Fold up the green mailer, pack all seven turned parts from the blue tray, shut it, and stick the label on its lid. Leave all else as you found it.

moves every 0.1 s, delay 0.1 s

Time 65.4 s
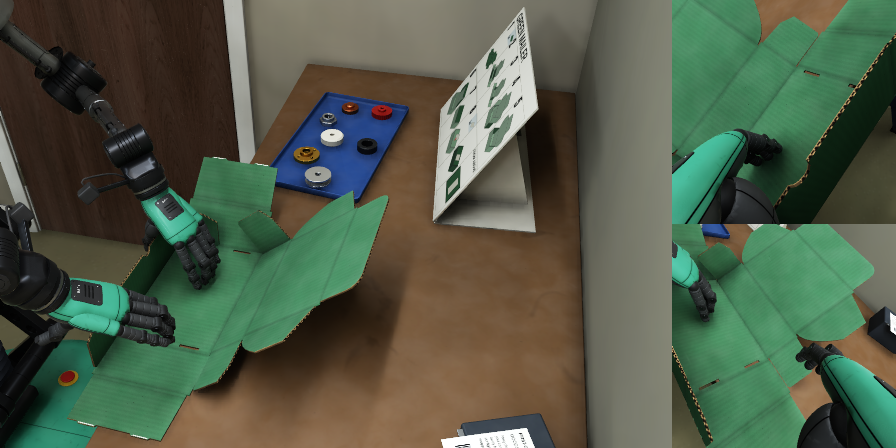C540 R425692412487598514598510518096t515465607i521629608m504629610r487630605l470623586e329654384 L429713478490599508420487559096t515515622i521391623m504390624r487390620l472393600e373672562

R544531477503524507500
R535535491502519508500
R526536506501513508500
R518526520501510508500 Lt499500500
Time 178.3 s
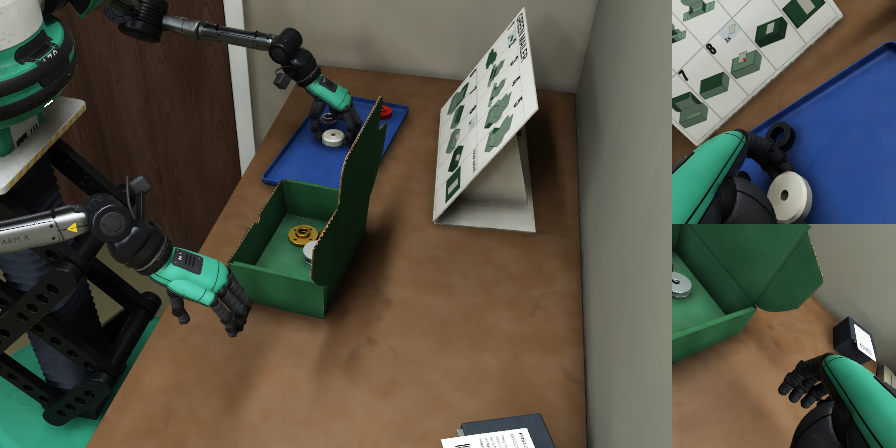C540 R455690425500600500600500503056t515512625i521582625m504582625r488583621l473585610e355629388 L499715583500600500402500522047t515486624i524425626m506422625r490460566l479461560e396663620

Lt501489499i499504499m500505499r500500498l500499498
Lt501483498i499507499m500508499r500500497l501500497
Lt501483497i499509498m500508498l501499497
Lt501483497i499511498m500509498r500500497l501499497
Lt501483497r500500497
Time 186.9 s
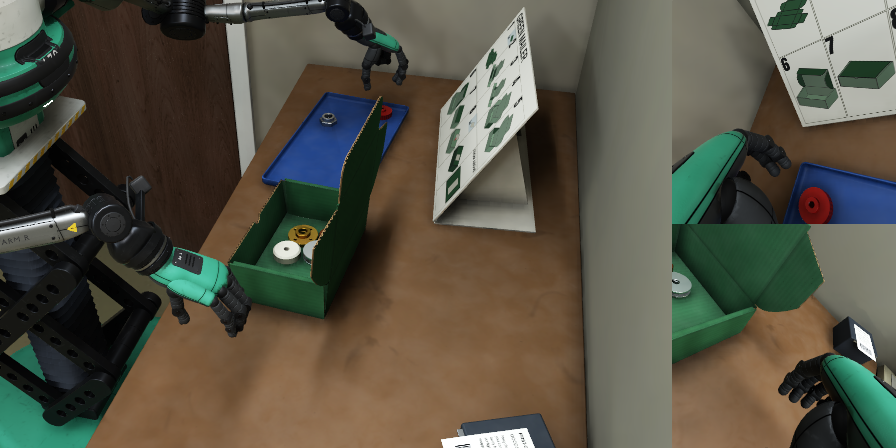C540 R455690425500600500600500503056t515512625i521582625m504582625r488583621l473585610e355629388 L527699610500600500408500462062t515492624i523415625m506415625r490460566l478461560e420657610

L502542504500511500500i500499500
L501533501500506499500
L500523499
L499514500
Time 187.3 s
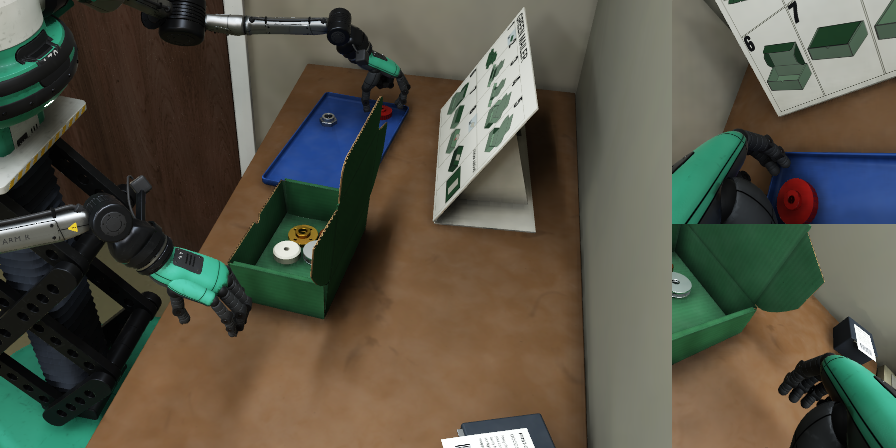C540 R455690425500600500600500503056t515512625i521582625m504582625r488583621l473585610e355629388 L528714611500600500404500472063t515492624i523414625m506415625r490460566l478461560e419659608

hold
hold
hold
Lt500498500i500502500m500501500
Lt500495500i500505500m500505500
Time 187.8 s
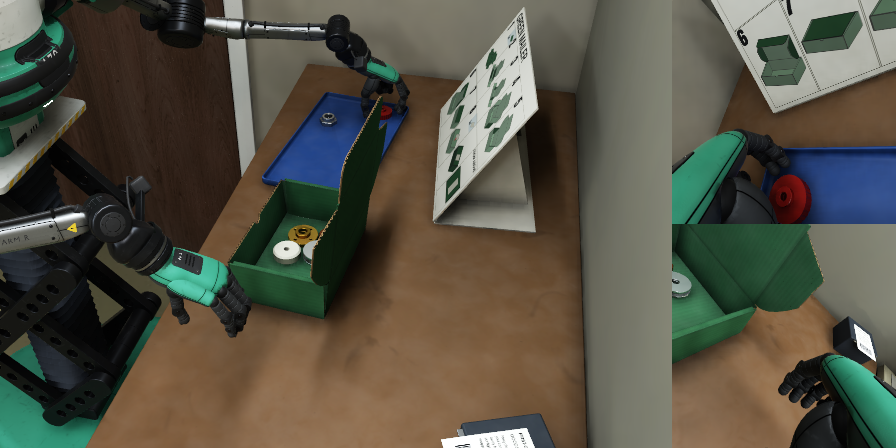C540 R455690425500600500600500503056t515512625i521582625m504582625r488583621l473585610e355629388 L527715611500600500404500472062t515492624i523415625m507415625r490460566l478461560e419660608

Li500505500
Lt500496500i500505500m499505500
Lt500496500i500505500m500505500
Lt500496500i500505500m500505500
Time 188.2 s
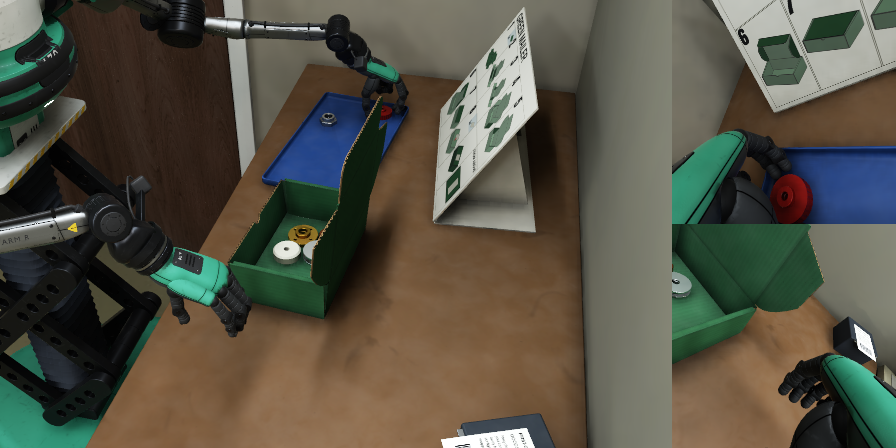C540 R455690425500600500600500503056t515512625i521582625m504582625r488583621l473585610e355629388 L527715612500600500404500472050t515486624i523421625m506421625r490460566l478461560e419660608

Lt500496500i500505500m500505500
Lt500496500i500505500m500505500
Lt500501500i500505500m500499500
Li500505500m500499500
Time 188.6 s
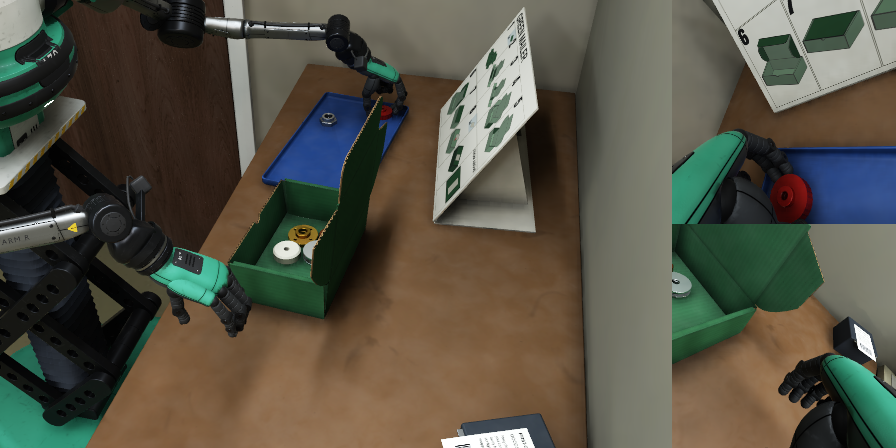C540 R455690425500600500600500503056t515512625i521582625m504582625r488583621l473585610e355629388 L527715611500600500404500472044t515485625i524426625m506425625r490460566l478461560e419660608

Lt500498500i500501500m500501500
L500501500t500489498i500503499m500505499r500500499l501500499
Lt501482497i499505499m500508498r500500497l501500497
Lt501481497i499508499m499508498
Lt501483497m499509498r500500497l501500497
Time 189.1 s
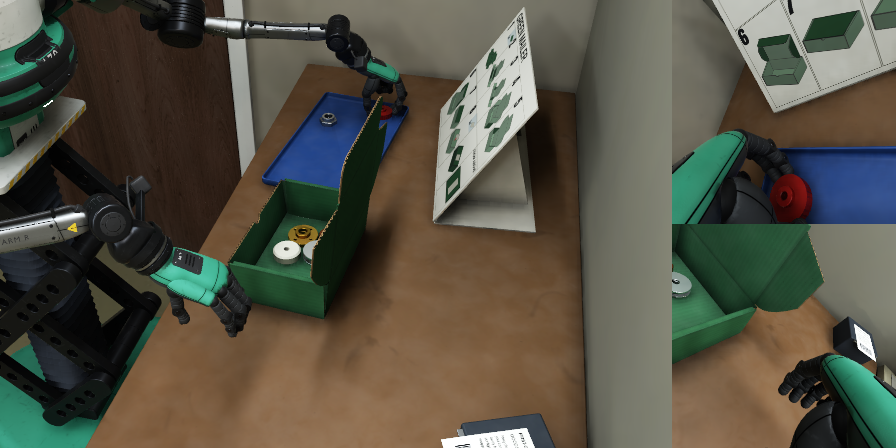C540 R455690425500600500600500503056t515512625i521582625m504582625r488583621l473585610e355629388 L528715611500600500404500472041t515482624i524427625m507426625r490460564l479461558e419660608

Lt501483497i499509498m500510498r500500497l501500497
L500501500r500500497
L500500500r500500497l500500498
L500490500
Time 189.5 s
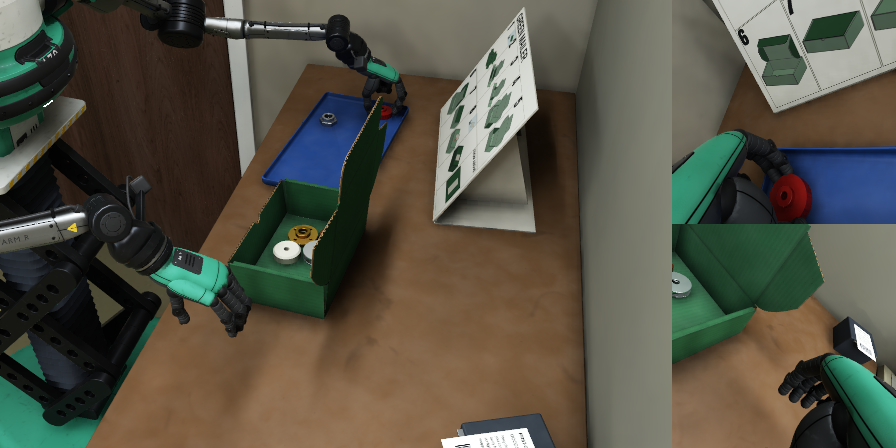C540 R455690425500600500600500503056t515512625i521582625m504582625r488583621l473585610e355629388 L528715611500600500404500472041t515483624i523427625m506426625r491460560l480461554e419660608

L500476499t501482497r500499497l500499498
L498463492500502500500
L494459481500505500500
L488468465500509499500r499499499l500499499
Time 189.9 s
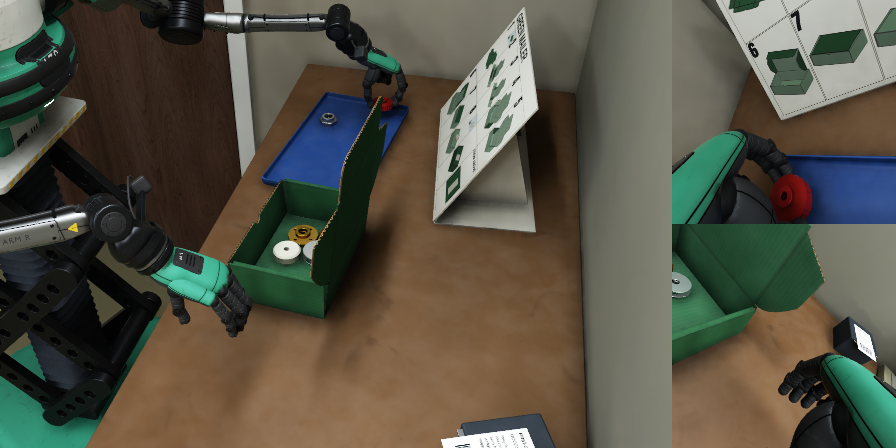C540 R455690425500600500600500503056t515512625i521582625m504582625r488583621l473585610e355629388 L527705609500600500403500474041t515483624i523427625m507426625r491459557l479460552e418658611

L483480450500513498500
L480489441500516498500
L480490439500517498500r500499499l500499499
L479490438500517498500e495504499
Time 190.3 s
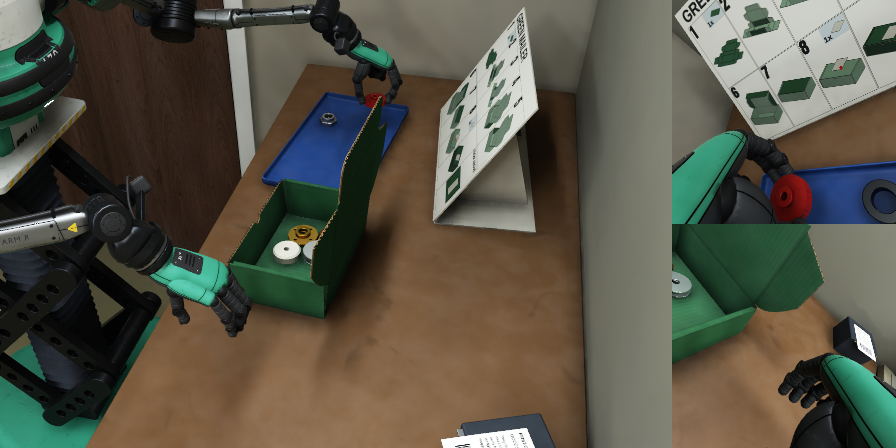C540 R455690425500600500600500503056t515512625i521582625m504582625r488583621l473585610e355629388 L520697589504600501400504492041t515483624i523427625m507426625r490459557l479459552e413661612

L479491437501516499500e498504497
L479491438500516498500
L479491438500517498500
L479491439500517498500
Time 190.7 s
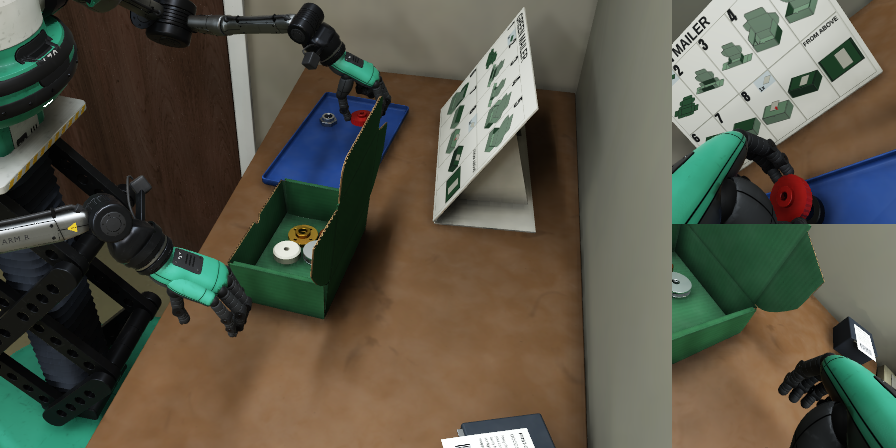C540 R455690425500600500600500503056t515512625i521582625m504582625r488583621l473585610e355629388 L512693564507600501401507515041t515483624i523427625m507426625r490458556l478458551e413663610

L480490439500516498500
L480492439500516498500
L480493439500516498500
L480495439500516498500
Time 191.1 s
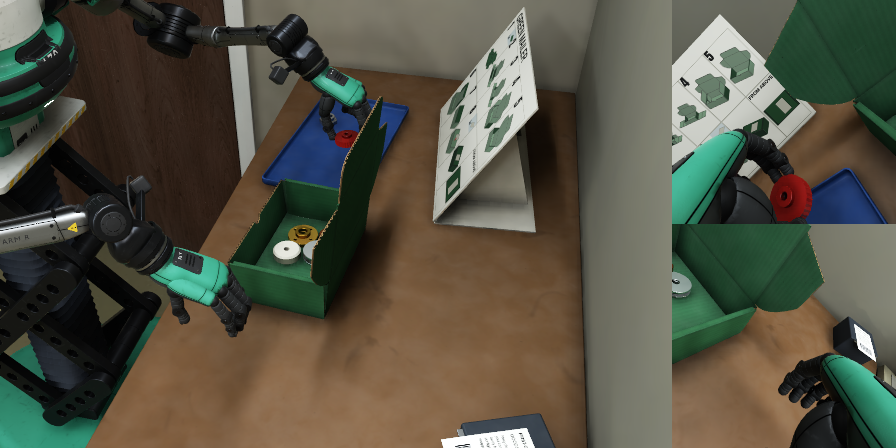C540 R455690425500600500600500503056t515512625i521582625m504582625r488583621l473585610e355629388 L503690539510599500408509537041t515483624i523427625m507426625r490458556l478458551e416666603

L481496439500516498500
L481498439500517498500
L480499438500517498500
L480499438500516498500
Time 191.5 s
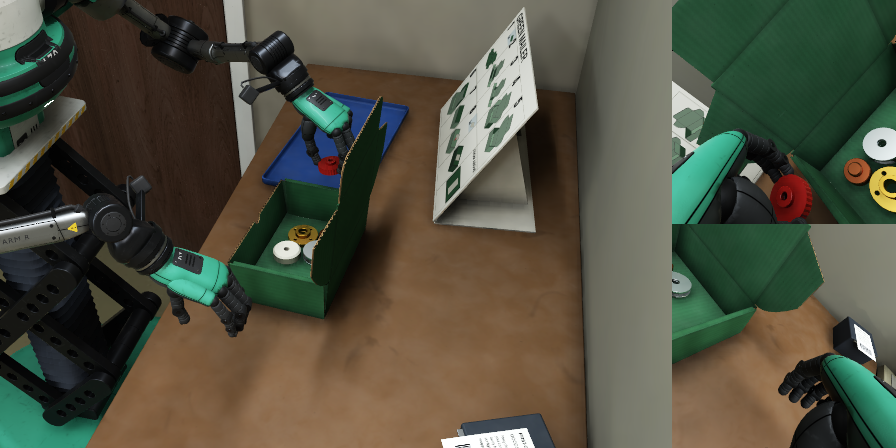C540 R455690425500600500600500503056t515512625i521582625m504582625r488583621l473585610e355629388 L496689514513599498419512558041t515483624i523427625m507426625r490458556l478458551e421669591

L481499439501516498500
L483502442500515498500
L484505446500514498500
L488513456500511498500
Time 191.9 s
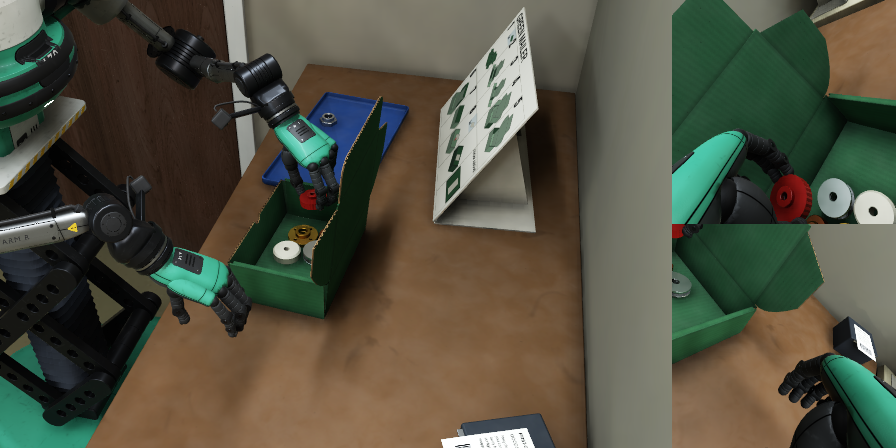C540 R455690425500600500600500503056t515512625i521582625m504582625r488583621l473585610e355629388 L488689489515599496434513574041t515483624i523428625m507426625r490458556l478458551e425669577

L493520467500509498500
L499531480499505499500
L504537490499502500500
L506540497
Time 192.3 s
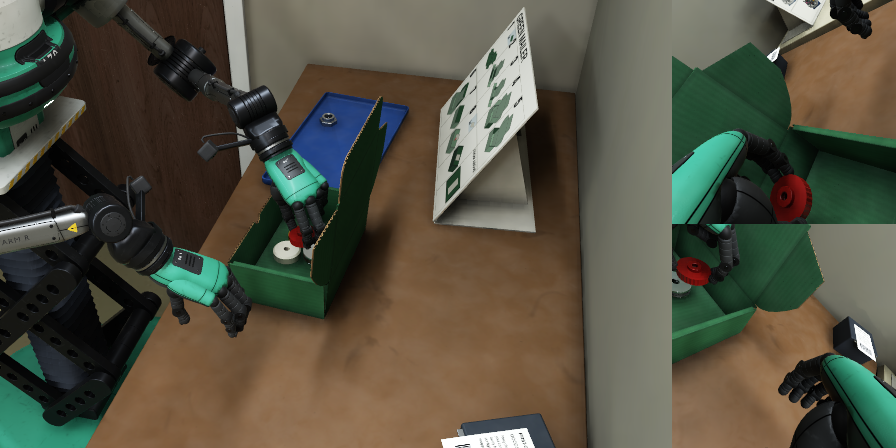C540 R455690425500600500600500503056t515512625i521582625m504582625r488583621l473585610e355629388 L486699476516599495443513581041t515483624i523428625m507426625r490458556l478458551e424671571

L506537499
L504530500
L503520500
L502510500
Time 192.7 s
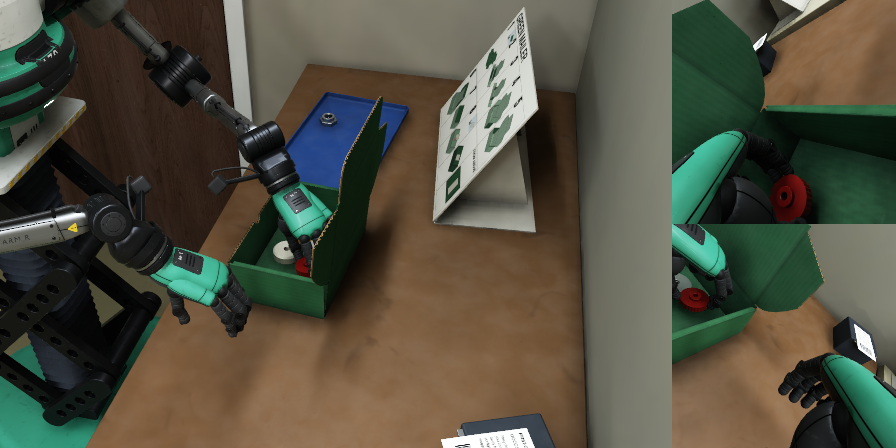C540 R455690425500600500600500503056t515512625i521582625m504582625r488583621l473585610e355629388 L488712475516599495443513581041t515483624i523428625m507426625r490458556l478458551e422672569

hold
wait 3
Lt501489498i500505499m500506498r500499500
Lt500498500i500501500m500501500r500499500
Lt500501500i500499500m500499500r500501500
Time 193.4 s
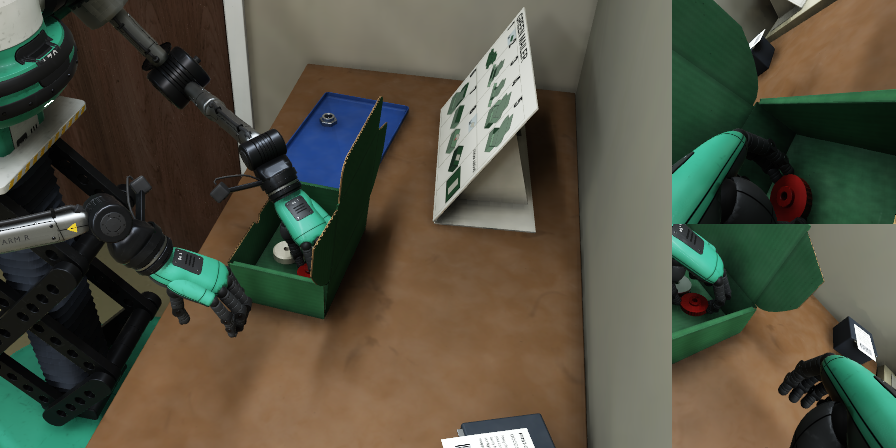C540 R455690425500600500600500503056t515512625i521582625m504582625r488583621l473585610e355629388 L489714475516599495443514581042t515483624i524427625m507426625r490457556l478458551e422672569

Lt500502500i500499500m500499500r500501500
Lt500502500i500498500m500498500
Lt500503500i500498500m500498500
Lt500507500i500493500m500493500r500501502l500501502
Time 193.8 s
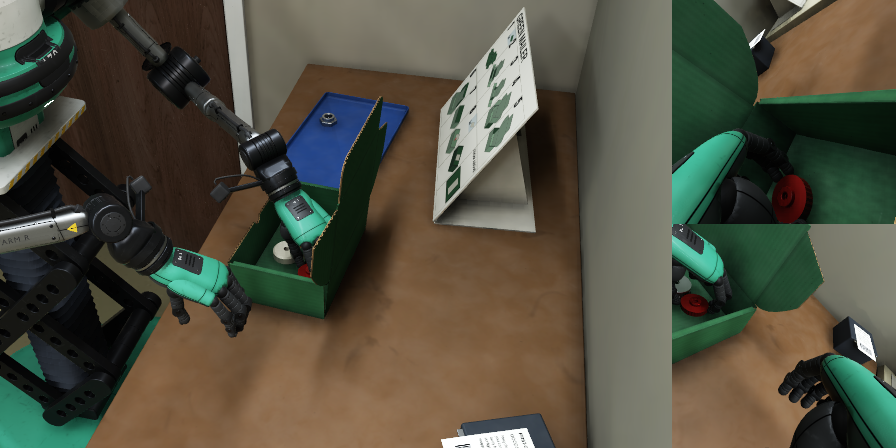C540 R455690425500600500600500503056t515512625i521582625m504582625r488583621l473585610e355629388 L489714475516599495443514581046t515484624i524425625m507423626r490458556l478458551e422672569

Lt500508500r500501503l500501503
Lt500507500i500495500r500501507l501503504
Lt500505500l501502505
Lt500504500l500500503
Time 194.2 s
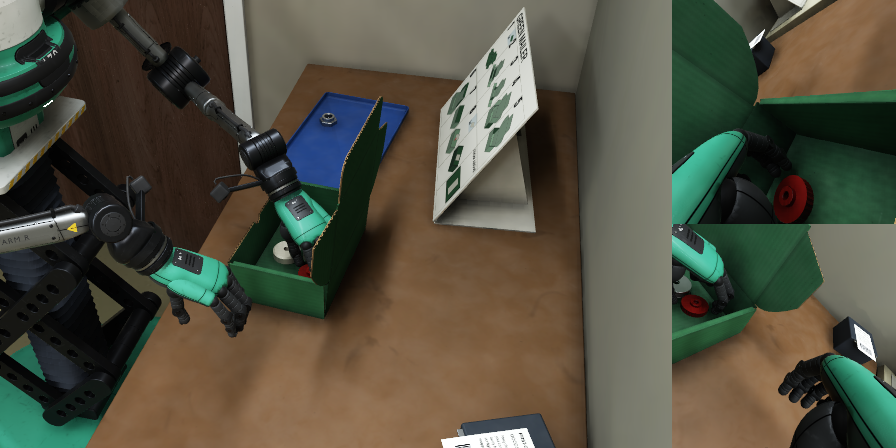C540 R455690425500600500600500503056t515512625i521582625m504582625r488583621l473585610e355629388 L489714475516599495443514581057t515490624i524418625m507417626r490460562l479461555e422672569

L499498501r500500502l500500503
L498490501r500500502
L496474501t500501500r500500502l500500502
L494461503t500497500
